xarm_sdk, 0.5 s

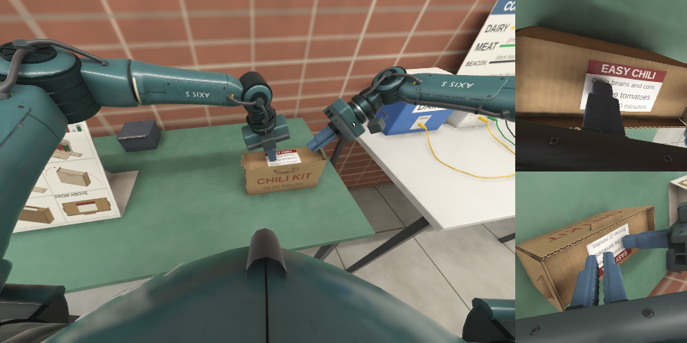R 492 -138 972, -15 68 -72, -14 70 70, 7. L 492 -27 929, 14 -24 -96, 18 -95 26, 0. Base. Head 2 48. Camera 107 3 1288, 67 2 -74, 3 -100 0
right.set_servo_cartesian([492.0, -137.9, 971.5, 135.9, -0.6, -167.9])
right.set_gripper_position(55)
left.set_servo_cartesian([492.3, -27.1, 929.1, 165.0, -5.0, 11.9])
left.set_gripper_position(0)
base.move(0.0, 0.0, 0.0)
head.move(2.0, 48.0)

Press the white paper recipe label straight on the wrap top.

right.set_servo_cartesian([513.2, -217.9, 914.6, 136.3, -1.2, -168.0])
right.set_gripper_position(66)
left.set_servo_cartesian([492.3, -26.3, 925.3, 165.3, -5.0, 11.9])
left.set_gripper_position(3)
head.move(1.9, 48.0)
